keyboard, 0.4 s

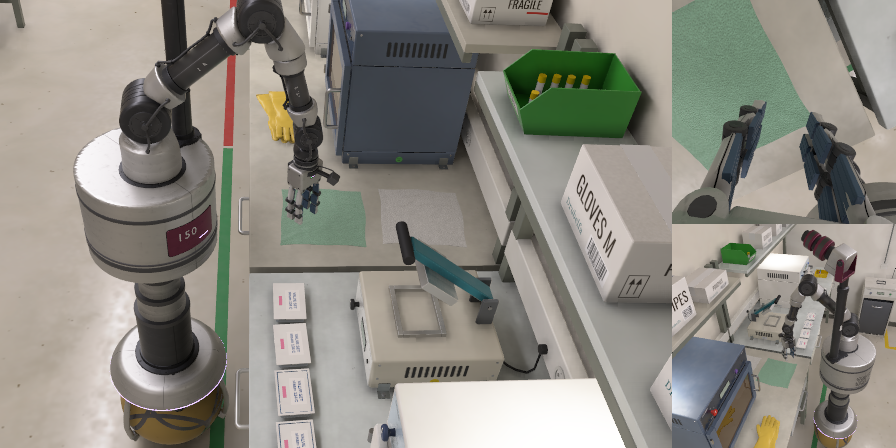R 11 1277 1476, 0 100 1, -63 1 -77, 48. Camera 2261, 5 67 74, 100 -8 0

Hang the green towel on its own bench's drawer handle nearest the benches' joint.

> f2 s4
